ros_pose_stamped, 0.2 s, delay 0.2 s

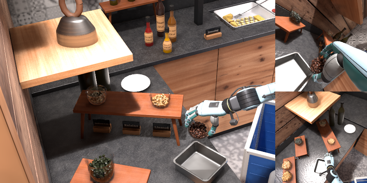R 444 -438 169, 0 -27 -96, 7 -96 27, 83, tips 18 7 148, 25 109 149, 4 105 149, -15 102 145, -33 104 130. Camera 1592 -116 1275, -71 -37 -60, -42 91 -7
pose: {position: {x: 0.4437, y: -0.4384, z: 0.1692}, orientation: {x: 0.990, y: 0.037, z: -0.005, w: 0.137}}
gripper: {position: 0.0826}
thumb: {thumb_x: 0.0184, thumb_y: 0.0068, thumb_z: 0.1483}
index: {index_x: 0.0248, index_y: 0.1091, index_z: 0.1492}
middle: {middle_x: 0.0043, middle_y: 0.1053, middle_z: 0.1492}
ring: {ring_x: -0.0146, ring_y: 0.1018, ring_z: 0.1446}
little: {little_x: -0.0327, little_y: 0.1040, little_z: 0.1301}

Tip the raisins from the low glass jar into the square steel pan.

pose: {position: {x: 0.4436, y: -0.4356, z: 0.1370}, orientation: {x: 0.987, y: 0.070, z: -0.040, w: 0.140}}
gripper: {position: 0.0677}
thumb: {thumb_x: 0.0201, thumb_y: 0.0379, thumb_z: 0.1452}
index: {index_x: 0.0242, index_y: 0.0908, index_z: 0.1493}
middle: {middle_x: 0.0048, middle_y: 0.0938, middle_z: 0.1481}
ring: {ring_x: -0.0146, ring_y: 0.1016, ring_z: 0.1446}
